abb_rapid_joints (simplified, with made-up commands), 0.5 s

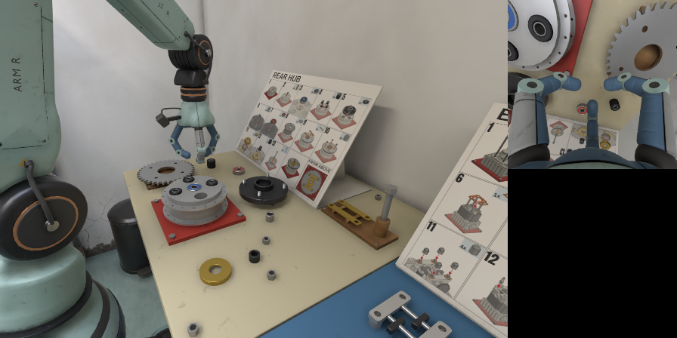R joints -29 -7 122 -7 57 -46, 289 151 75, -3 -2 -100, 21 98 -2, 37, tips 0 -26 133, 23 14 133, -23 13 133. Torso joints 126. Base. Camera 66 -462 345, 49 76 -42, 84 -54 1
MoveAbsJ [-28.8,-7.2,121.5,-6.9,57.2,-45.8], v10, fine, tool0;
g_MoveTo 36.9;
Set_thumb [0.0,-26.4,132.7];
Set_index [22.7,13.6,132.9];
Set_middle [-22.8,13.5,132.8];
Set_torso [126.1];
Set_base [0.0,0.0,0.0];

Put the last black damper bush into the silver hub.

MoveAbsJ [-34.2,6.9,106.8,-8.0,56.9,-37.1], v300, fine, tool0;
g_MoveTo 36.5;
Set_thumb [0.0,-26.1,132.6];
Set_index [22.8,13.6,132.9];
Set_middle [-22.6,13.4,133.1];
